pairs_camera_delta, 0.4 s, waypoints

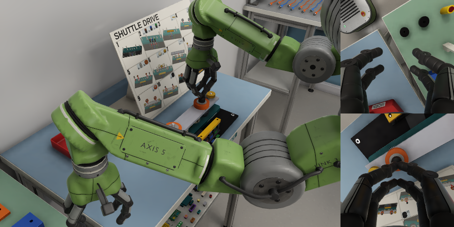R 91 -73 1027, -2 81 59, -90 24 -36, 0, tips 18 -4 146, 18 8 146, -18 6 146, -18 -6 146. L -141 212 660, -2 80 60, -89 26 -37, 52, tips 19 34 147, 18 -34 147, -18 -34 147, -18 34 147. Base. Camera 1530, 2 -80 -59

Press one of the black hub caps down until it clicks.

R: position x=+1 y=+4 z=+3 rotation rx=+0.0 ry=+0.2 rz=-0.2 grip=+1 thumb thumb_x=+0 thumb_y=+5 thumb_z=-3 index index_x=+0 index_y=-9 index_z=-5 middle middle_x=+0 middle_y=-8 middle_z=-5 ring ring_x=+0 ring_y=+8 ring_z=-5 | L: position x=-1 y=+0 z=+0 rotation rx=-0.1 ry=+0.0 rz=-0.1 grip=+1 thumb thumb_x=+0 thumb_y=+0 thumb_z=+0 index index_x=+0 index_y=+0 index_z=+0 middle middle_x=+0 middle_y=+0 middle_z=+0 ring ring_x=+0 ring_y=+0 ring_z=+0 | base forward=+0 left=+0 turn_left=+0.0
